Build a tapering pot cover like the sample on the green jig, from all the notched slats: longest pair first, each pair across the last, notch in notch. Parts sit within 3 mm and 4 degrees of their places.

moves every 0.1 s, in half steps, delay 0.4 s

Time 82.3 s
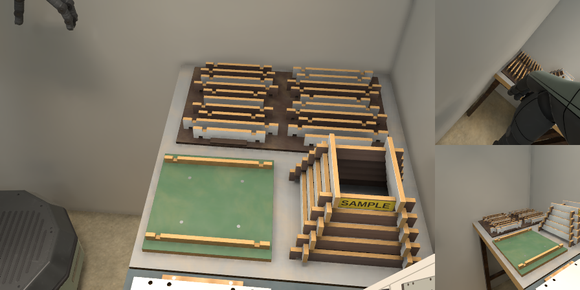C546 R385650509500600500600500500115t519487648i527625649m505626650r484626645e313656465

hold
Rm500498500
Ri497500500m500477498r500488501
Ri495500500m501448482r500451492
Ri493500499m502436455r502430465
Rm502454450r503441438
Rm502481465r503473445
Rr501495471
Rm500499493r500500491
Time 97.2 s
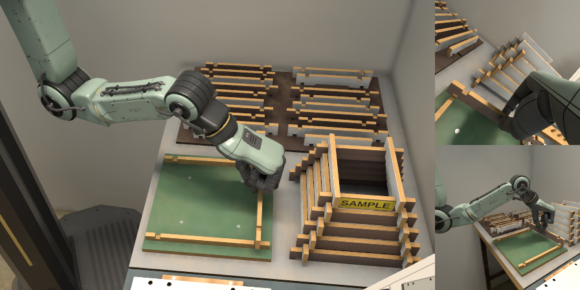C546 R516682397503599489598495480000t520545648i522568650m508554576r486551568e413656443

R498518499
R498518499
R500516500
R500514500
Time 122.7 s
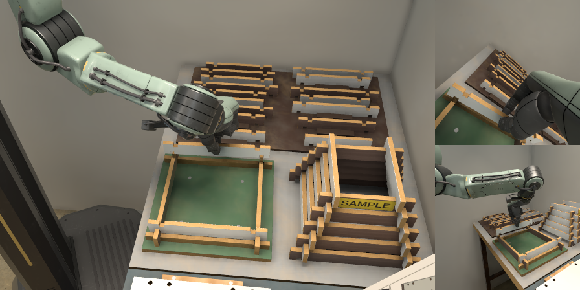C546 R494678423511599504520494598000t519545648i522567650m508553577r486551569e416620440

R500506500502502501500
R500512500502504501500
R500516500
R500516500
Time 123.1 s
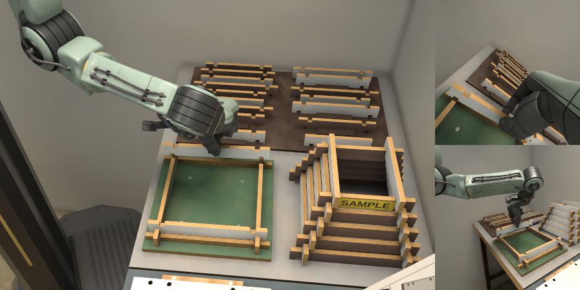C546 R494679423511599503520495598000t519545648i522567650m508554576r486551567e416620440

R500516500
R500514500
R500514500
R500514500
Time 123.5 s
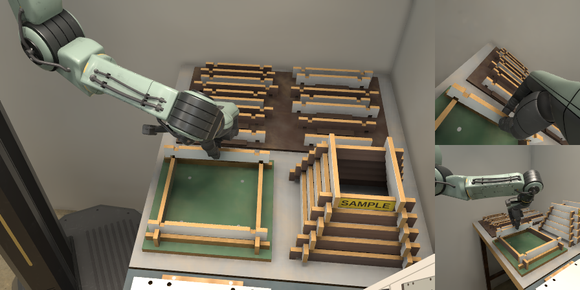C546 R494682423511599504522494597000t519545648i522567650m508554576r486551567e416620440

R500510500
Rt503510497m500501499r500501500
hold
hold
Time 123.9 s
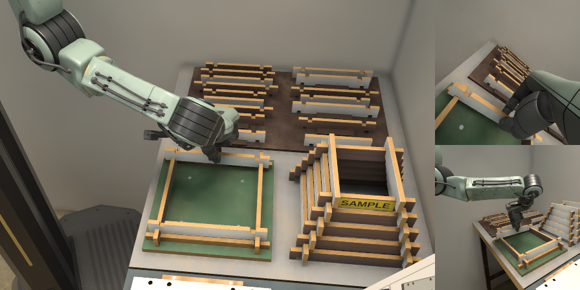C546 R494685423511599503522494597000t519545648i522568650m508554576r486551567e416620439

R500500500t501505499i500495499
Rt499500500i499500500m500499501r500499500
R500500500t500499500i500501500
R500496500
R501478503t500499500i500501500
R506462508t500499500
R527456534499500497500i500502500r500500501
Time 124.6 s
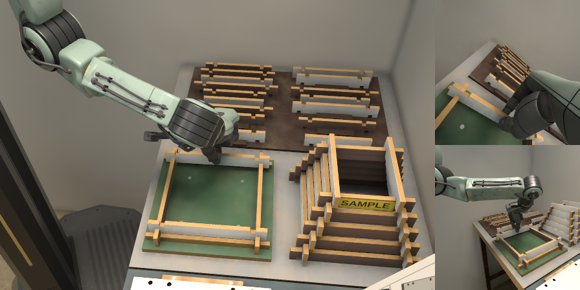C546 R494685423511599503522494597000t519544649i521569651m508554576r486551567e416620439

R547462563497500495500m500500502r500498506
R561476583496500492500m500499509r500499506
R568488589497500491500t501499500r500499507
R572496590497500489500m500500503r500499506
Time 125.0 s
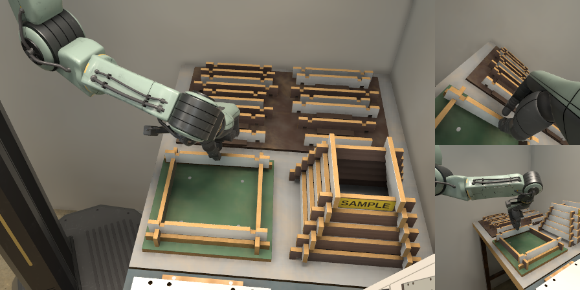C546 R495680425511599503522494597000t519542649i522570651m508554577r486551567e416620440

R575498587498502487500m500500503r500499505
R579500582498502487500
R582500577498500487500r500500502
R588500573496500486500m500500503
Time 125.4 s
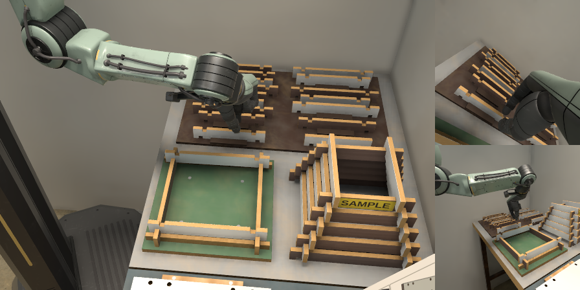C546 R509675443517599500522497598001t519542649i522571651m508553585r486549575e418620443

R594498568496500486500
R597498559496500486500
R600500553498500487500
R604504548498500487500
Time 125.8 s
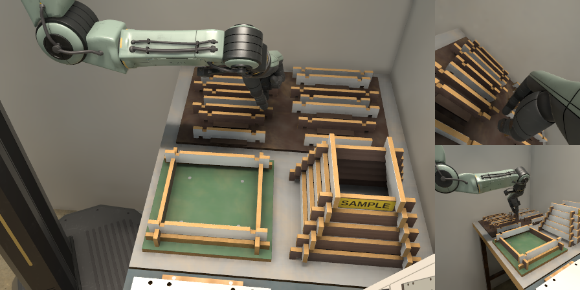C546 R527675461525597496522498598001t520541649i522571651m508552587r486548579e428618445

R601508545497500489500
R586516538497500491500
R570524529497500491500
R552530521
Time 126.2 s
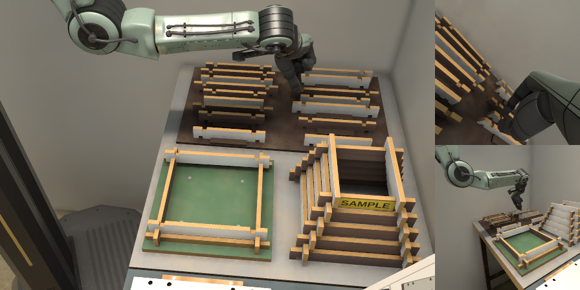C546 R546675473532595494522499598001t520541649i522571651m508552589r486548580e440614447

R530534512499500496500
R513530504
R504516499
hold
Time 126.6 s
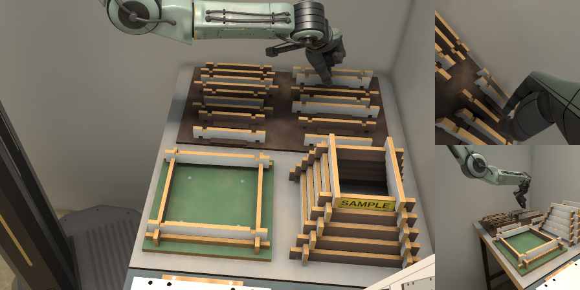C546 R567679482538592491522501598001t520541649i522571651m508552589r486548580e462604451

R498500499
hold
R500506500
R501516498
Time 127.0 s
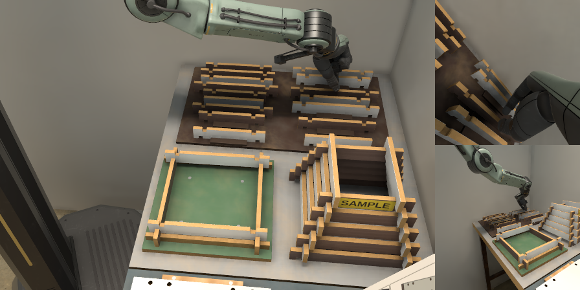C546 R570684484539592491522500598001t520541649i522571651m508552589r486548580e465601452

R499524496
R499526497
R500518500
R500508500
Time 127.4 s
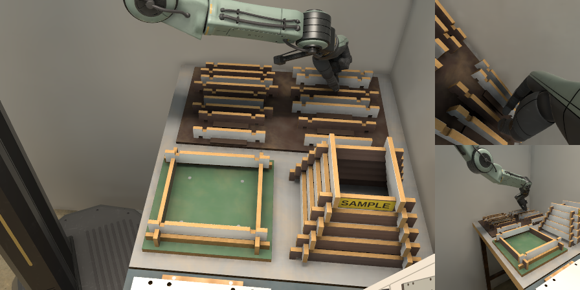C546 R570685484539591491522500598001t520541649i522571651m508552589r486548580e466601452

hold
hold
Rt500501500i500497500
R500502500t499505500i500494500
